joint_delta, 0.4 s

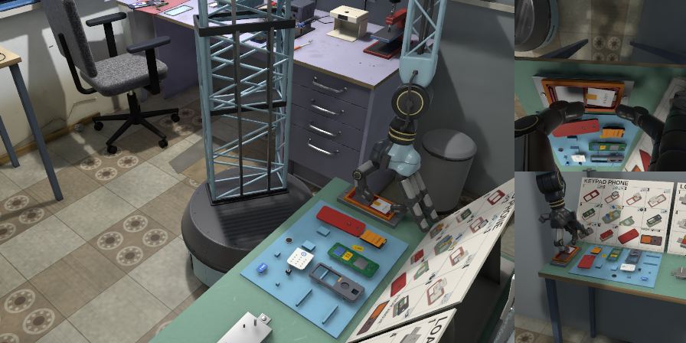R joints -29 72 -10 99 -24 7 14, 671 163 33, 14 -17 -97, 82 58 2, 47, tips 0 -36 157, 30 123 159, 0 34 160, -30 121 160. Torso joints 789. Camera 1421 -356 798, -77 20 -61, 26 97 0

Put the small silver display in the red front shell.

R501497501502500502499501t500500500i500503497m500499500r500502498
